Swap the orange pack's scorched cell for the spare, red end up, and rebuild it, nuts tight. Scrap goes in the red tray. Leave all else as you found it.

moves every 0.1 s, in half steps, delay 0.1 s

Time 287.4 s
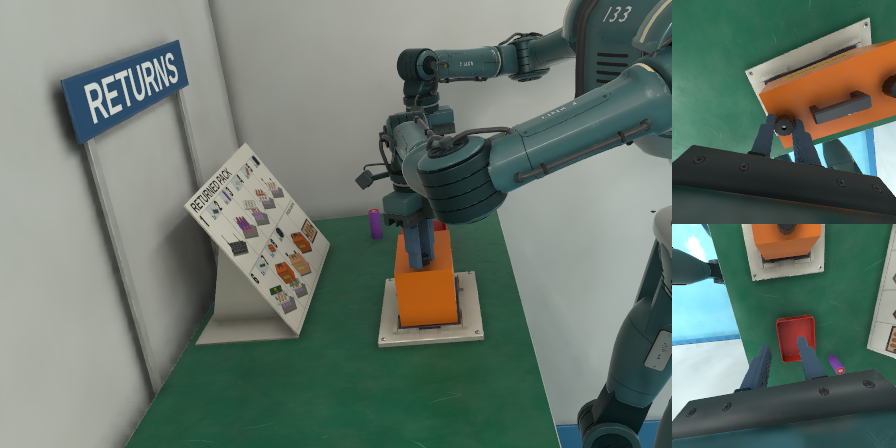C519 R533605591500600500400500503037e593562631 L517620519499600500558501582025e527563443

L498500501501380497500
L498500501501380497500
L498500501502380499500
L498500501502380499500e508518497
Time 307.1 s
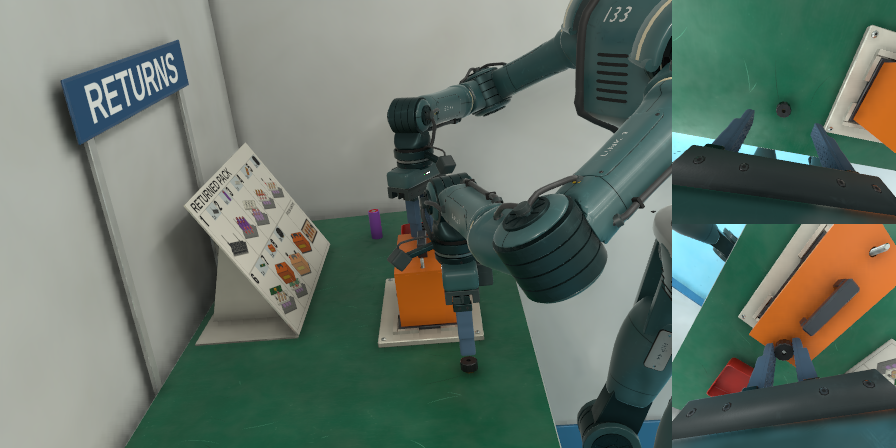C519 R523621554500600500437500422025e567572613 L528634482500600500513500599080e541572408

R498500501502382499500 L499442498
R498500501502380499500 L500466500
R498500501503380501500 L502486499
R498500501503380501500
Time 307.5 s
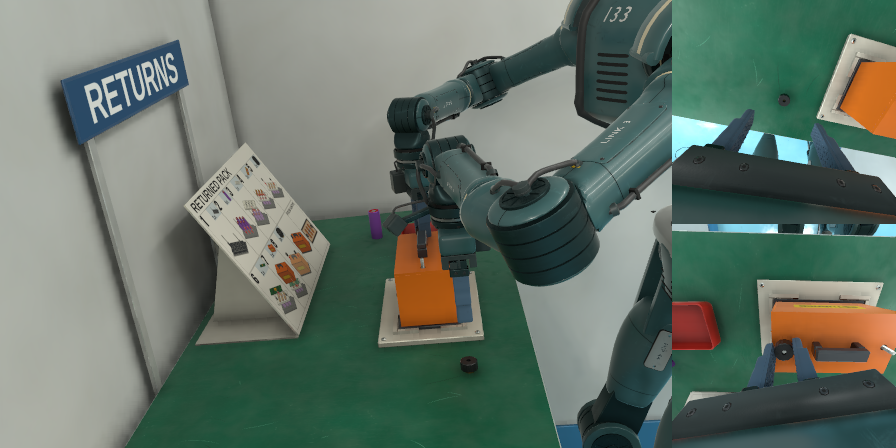C519 R523621554500600499510499401025e566568614 L528623482500600500513500599080e539566407

R498500501503382501500
R498500501503382501500
R498500501503380501500
R498500501503380501500
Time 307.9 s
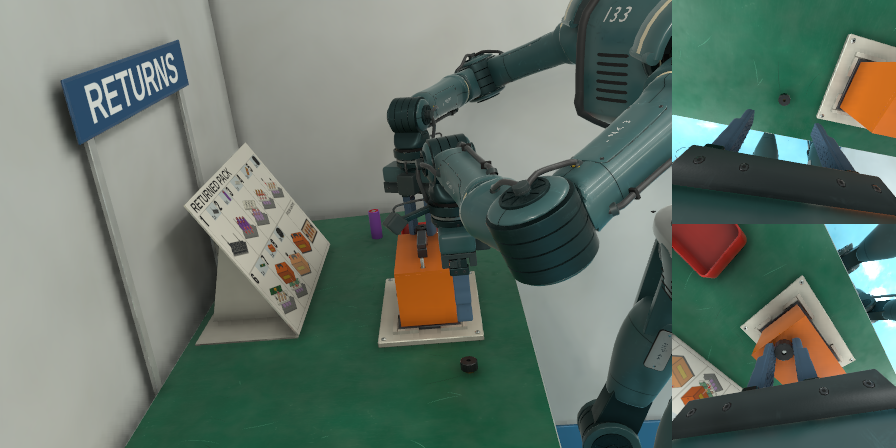C519 R523621554500600499589499455025e565565615 L528623482501600500513500599080e539566406

R498500501503380501500
R498500501503380501500
R500500500503380501500
R500500500502380499500
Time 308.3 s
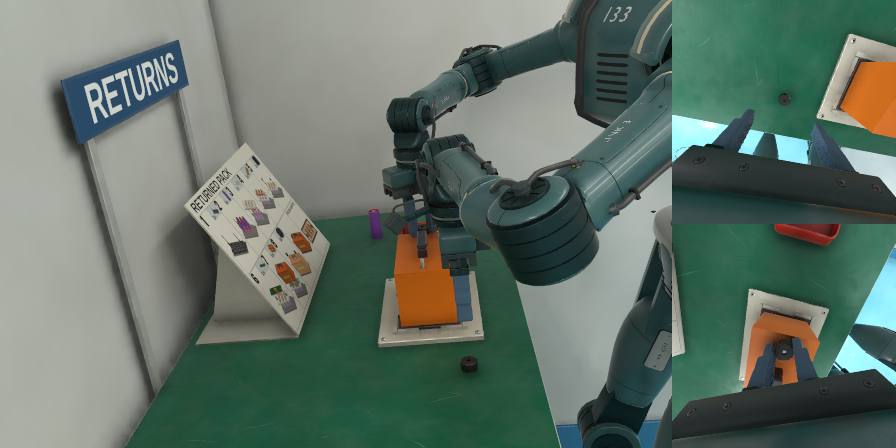C519 R523621554500600500591500542025e564562615 L528623482501600500513500599080e539566406

R500500500502380499500
R500500500502382499500
R501500502502380499500
R501500502502380499500
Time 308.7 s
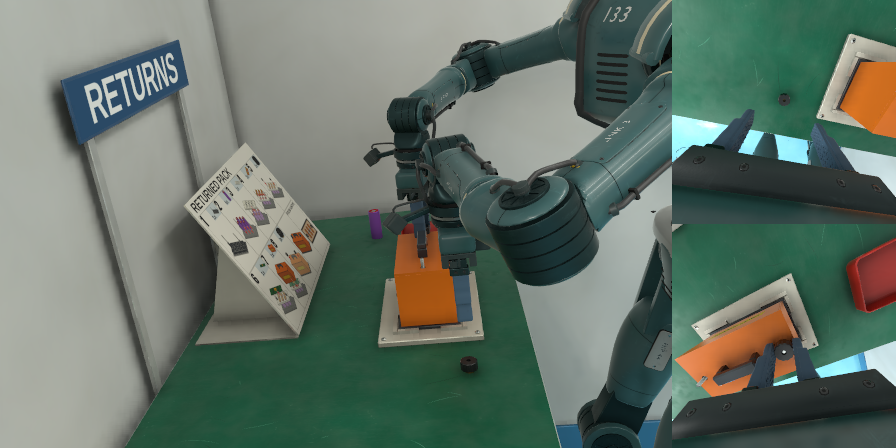C519 R523621554500600499524501597025e564559615 L528623482501600500513500599080e539566407

R501500502502380499500
R501500502502400499500e493482498
R501500502502446499500 Le496492501
hold
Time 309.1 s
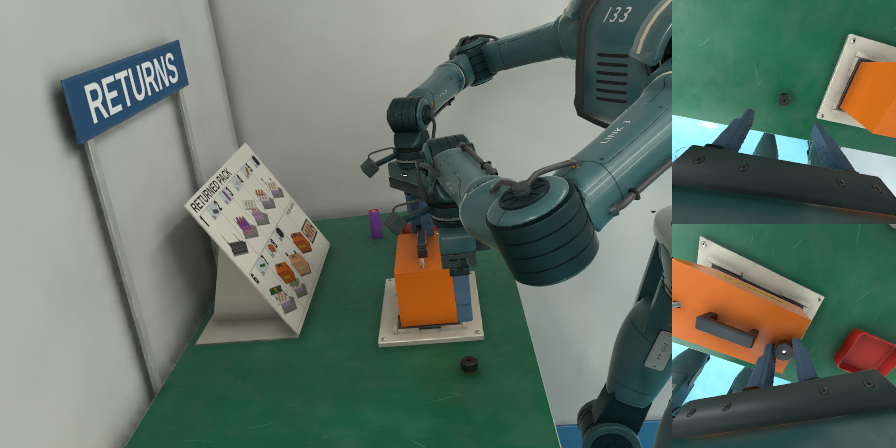C519 R523621554500600499449501586025e563556616 L528623482501600500513500599080e539566406

R499500503503498501500
L500500500
hold
R499500503503520501510
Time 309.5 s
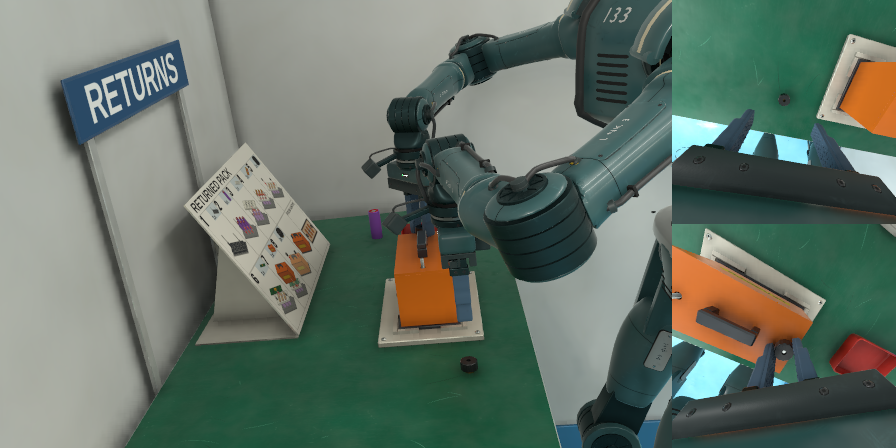C519 R523621554500600499446501584025e563556616 L528623482500600500513499599080e538565406

R501500502503566501508
R500500500500602500500
R500500500500616500500
R500500500500620500500
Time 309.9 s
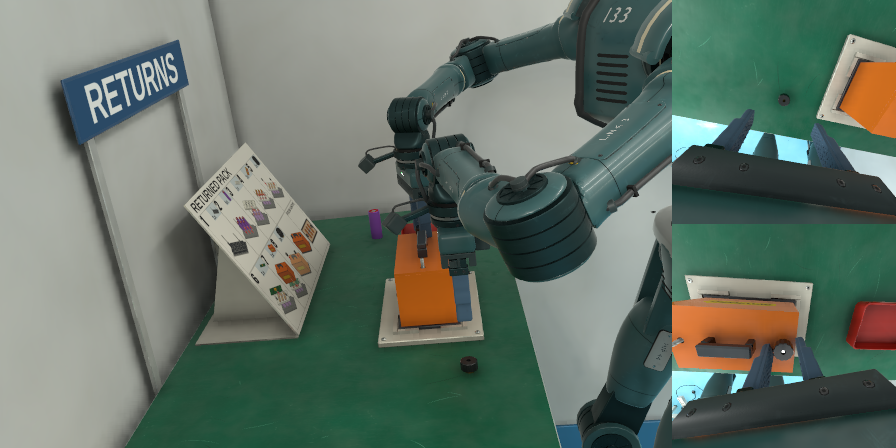C519 R523621554500600500486500599033e563557616 L528623482500600500513500599080e538565407

R500500500500620500500
R500500500501618502500
R499500498499618503500
R499500498498620501500
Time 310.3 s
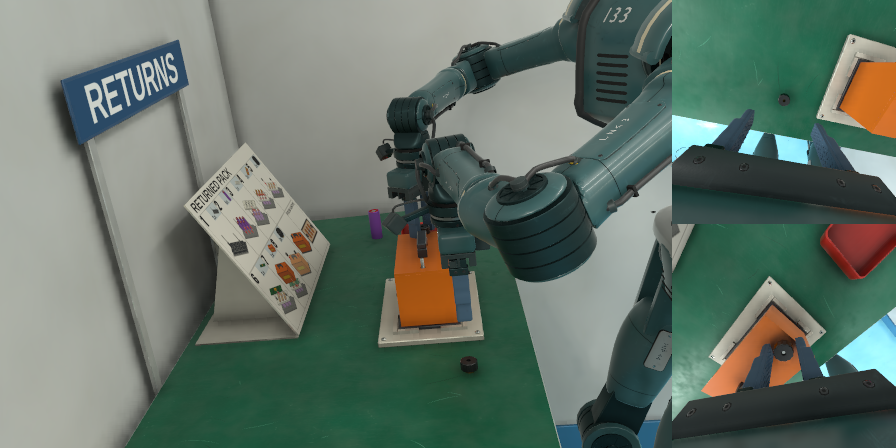C519 R523621554500600500576500565033e564560615 L528623482501600500513500599080e538565407

R500500500500620500500
R500500500500620500500
R500500500499620503500e504508499
R500502500499620503500
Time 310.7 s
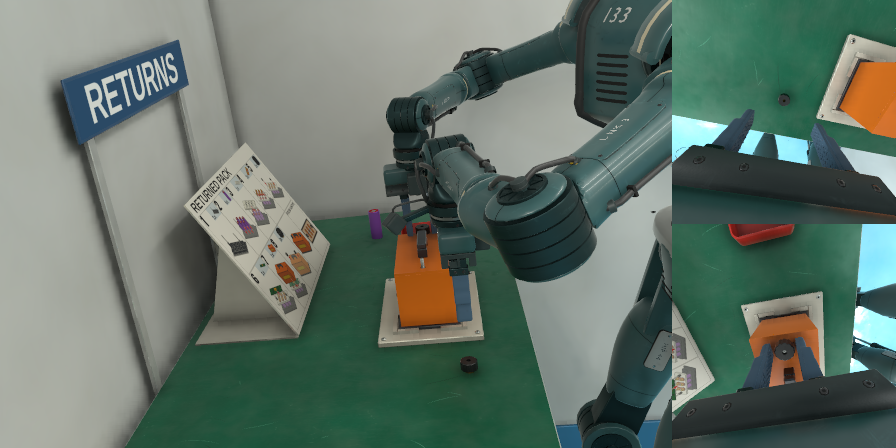C519 R523621554500600500598500480033e564563615 L528623482501600500513500599080e538565407

R500500500498618501500
R502500499500618500500
R500500500500620500500
R499500498498620501500
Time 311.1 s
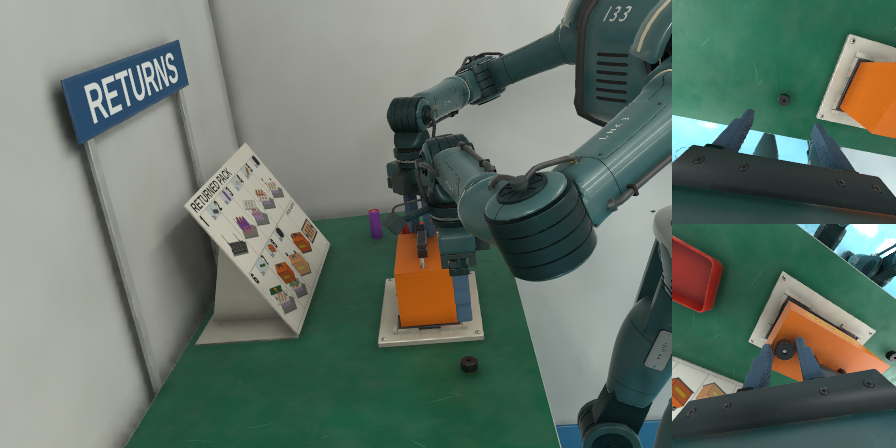C519 R523621554500600500546500411033e565566614 L528623482501600500513500599080e539565406

R500500500498620501500
R500500500500618500500
R500500500500618500500e501510496
R500500500500620500500
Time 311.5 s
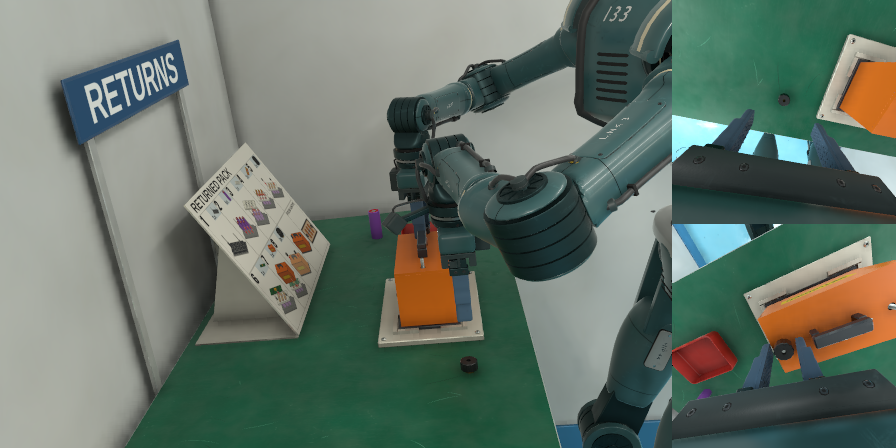C519 R523621554500600500460500409033e567570613 L528623482501600500513500599080e539565406

R500500500500620500500
R500500500500620500500
R500500500500618500500
R499500498498600501500
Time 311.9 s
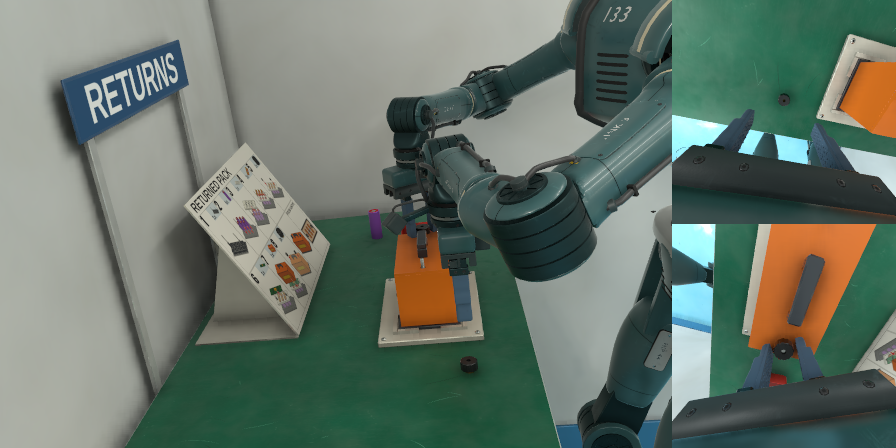C519 R523621554500600500407500464033e567573612 L528623482501600500513500599080e538565407

R500500500500556500500
hold
hold
R500500500500498500484
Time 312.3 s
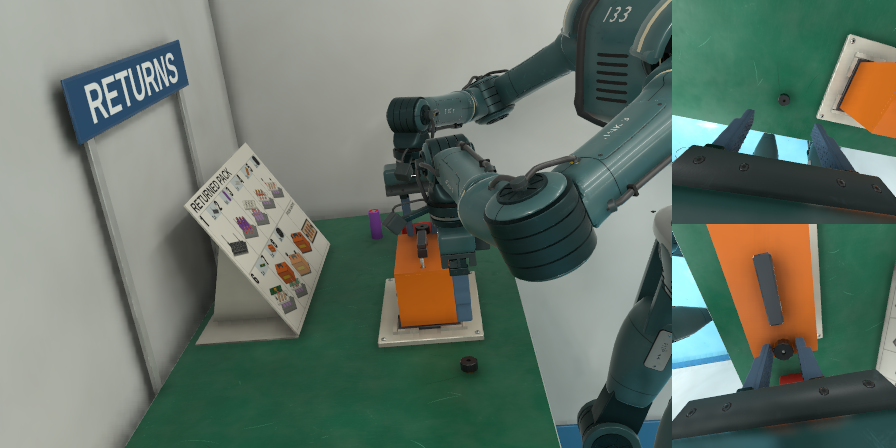C519 R523620554500600500401500510033e568576611 L528623482501600500513500599080e538565407

hold
hold
hold
R500500500500498500500
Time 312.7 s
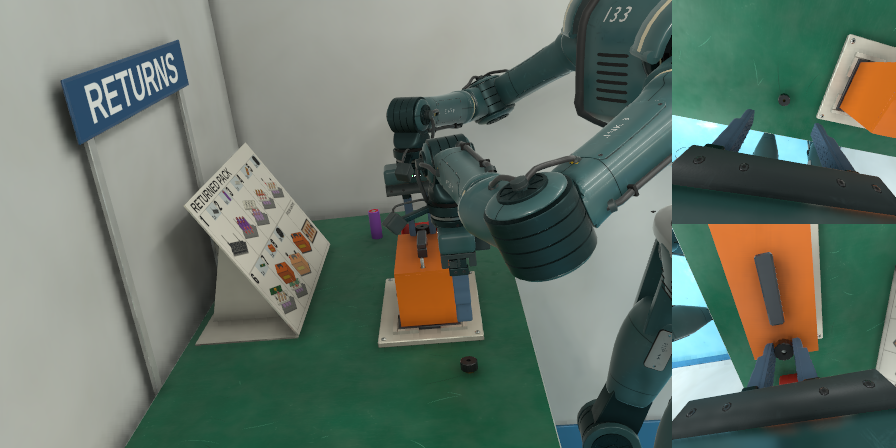C519 R523621554500600500400500510025e568576611 L528623482500600500513500599080e538565407

R500500500500460500500
R500500500500412500500
R500500500500386500500
R500500500500382500500
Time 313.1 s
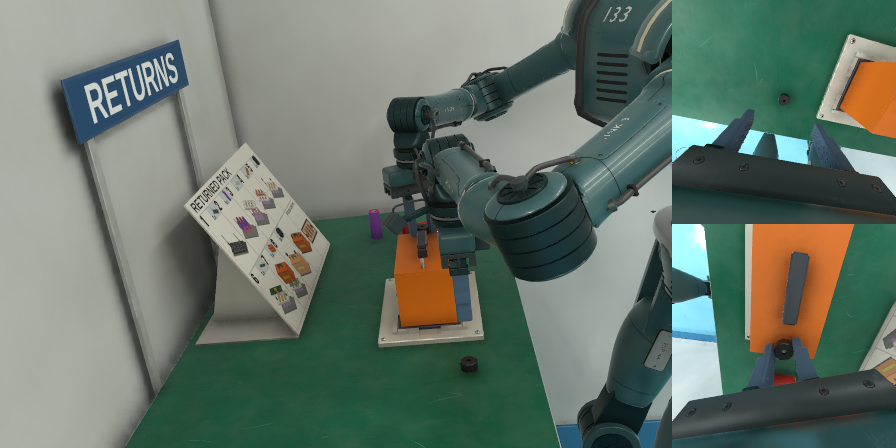C519 R523620554500600500405500468025e568574612 L528623482500600500513500599080e538565407

R500500500500380500500
R500500500500380500500
R498500501502382499500
R498500501502382499500
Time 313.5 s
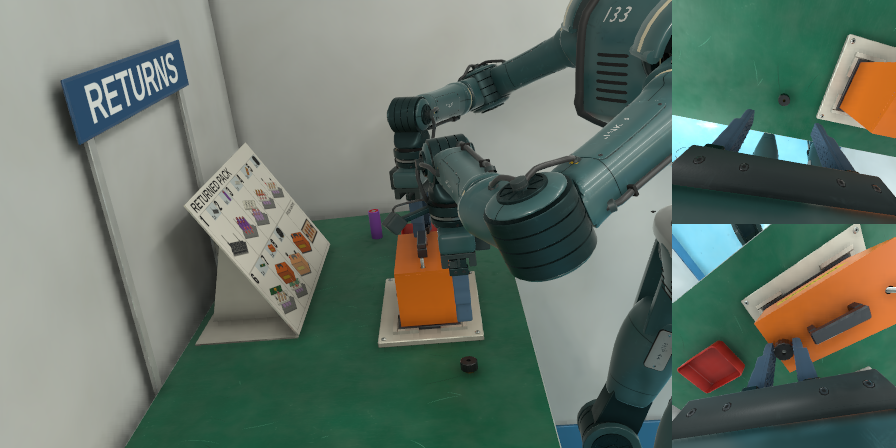C519 R523620554500600500466500406025e567570613 L528623482500600500513500599080e538565407

R498500501502380499500
R498500501502380499500
R498500501503380501500
R498500501503380501500
